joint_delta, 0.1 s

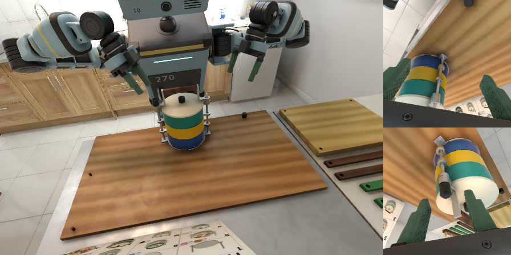R joints 145 51 -83 125 -66 76 -165, 397 -122 1124, 20 40 -89, -90 44 0, 48. L joints 126 75 -62 136 117 -88 4, 342 244 1091, 18 -36 -92, 90 45 0, 97. Torso joints 392. Base. Camera 973 -30 1410, -75 8 -66, 16 98 -7

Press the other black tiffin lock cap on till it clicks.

R494545523520529505456533 L482503484503470481503467 B500500500
